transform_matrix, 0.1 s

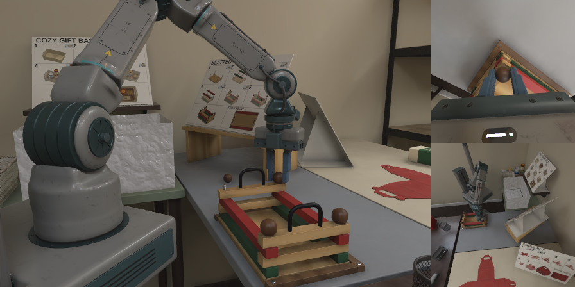R 461 -229 103, -1 -1 -100, -5 -100 1, 27. Base. Camera -311 -479 350, 86 47 -20, 48 -88 -2
matrix: 0.999 -0.052 -0.008 0.461 -0.052 -0.999 -0.009 -0.229 -0.008 0.009 -1.000 0.103; gripper: 0.027
base: 0.000 0.000 0.000

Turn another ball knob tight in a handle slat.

matrix: 0.998 -0.067 -0.006 0.461 -0.067 -0.998 -0.013 -0.229 -0.006 0.014 -1.000 0.104; gripper: 0.000
